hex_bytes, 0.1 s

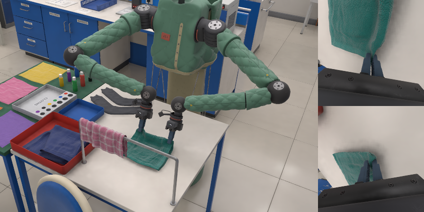R -55 1189 1529, -18 93 -33, 45 37 81, 9. L 107 1190 1435, -19 93 -33, 45 38 81, 5. Base. Camera 1242, 2 56 83, 100 -4 0

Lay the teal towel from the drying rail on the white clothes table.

80087F819800800800F3B7FF87D817800800800FFF800800800
